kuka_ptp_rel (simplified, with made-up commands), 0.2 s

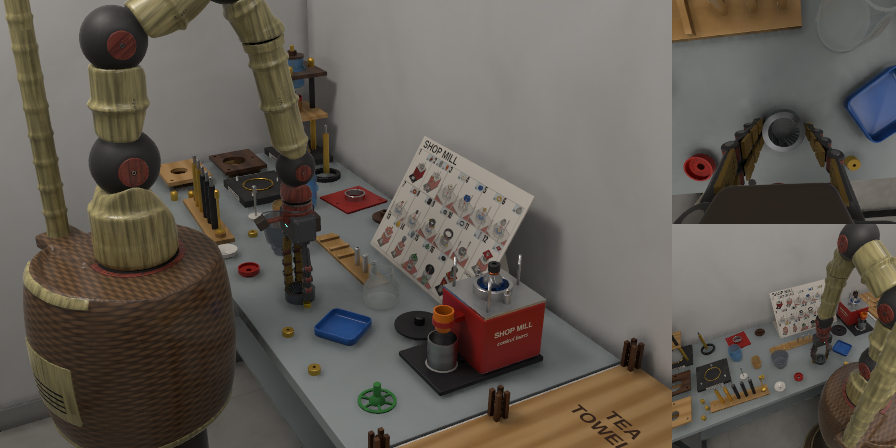R joints 19 3 52 114 0 12 4, 358 -111 36, 0 0 -100, -40 -92 0, 67. Torso joints 260. Camera -686 -1222 907, 65 62 -43, 69 -73 -2

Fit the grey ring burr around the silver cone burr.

PTP_REL {A1 1.84, A2 -2.33, A3 -2.40, A4 1.11, A5 -0.03, A6 3.60, A7 -1.80}
GRIP(58.3)
